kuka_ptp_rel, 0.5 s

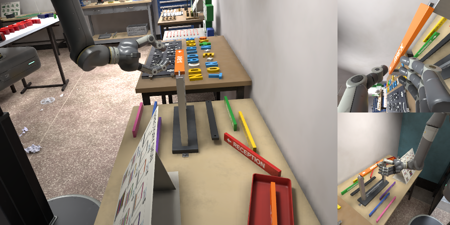R joints 4 42 17 136 129 82 -42, 610 239 336, 77 60 -22, -7 -27 -96, 28, tips 0 -27 176, 30 24 178, 0 24 178, -30 24 178. Torso joints 892. Base. Camera 830 -716 623, -19 86 -48, 98 17 -9

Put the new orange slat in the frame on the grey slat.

PTP_REL {A1 -8.18, A2 11.42, A3 8.63, A4 -3.89, A5 22.87, A6 25.27, A7 -12.90}
GRIP(27.9)
